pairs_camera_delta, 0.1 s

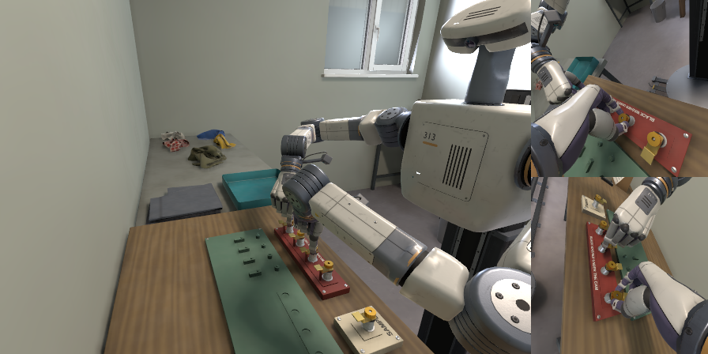R 72 125 803, -1 94 34, -27 33 -91, 6, tips 14 32 124, 16 62 125, 7 45 63, -10 42 56, -22 42 51. L 119 171 678, -1 94 34, -26 33 -91, 6, tips 16 -32 124, 15 -62 125, 6 -44 64, -9 -41 57, -22 -41 51. Base. Camera 457, 0 -94 -35

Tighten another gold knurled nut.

R: rotation rx=+0.3 ry=-2.6 rz=-0.9 grip=-2 thumb thumb_x=+0 thumb_y=-1 thumb_z=+0 index index_x=+0 index_y=+1 index_z=+0 middle middle_x=+0 middle_y=-1 middle_z=+1 ring ring_x=+1 ring_y=-1 ring_z=+1 little little_x=+0 little_y=-1 little_z=+1 | L: position x=+0 y=+0 z=+0 rotation rx=+0.0 ry=-2.6 rz=-1.0 grip=-1 thumb thumb_x=+0 thumb_y=+1 thumb_z=+0 index index_x=+0 index_y=-1 index_z=+0 middle middle_x=+0 middle_y=+0 middle_z=+1 ring ring_x=+0 ring_y=+0 ring_z=+1 little little_x=+0 little_y=+0 little_z=+1 | base forward=+0 left=+0 turn_left=+0.0
